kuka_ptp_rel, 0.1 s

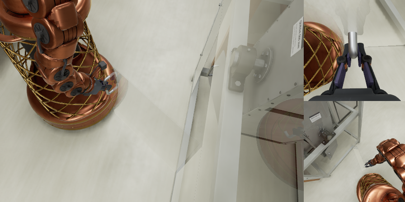R joints 14 20 -21 32 -76 -19 -10, 379 121 575, -15 56 -81, 97 25 -1, 12. Torso joints 490. Camera 880 4 1421, -36 26 -90, 52 85 4

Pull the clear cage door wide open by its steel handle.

PTP_REL {A1 3.50, A2 0.18, A3 0.33, A4 -1.14, A5 -7.01, A6 0.80, A7 2.75}
GRIP(0.3)
SET_torso({t1 1.3})
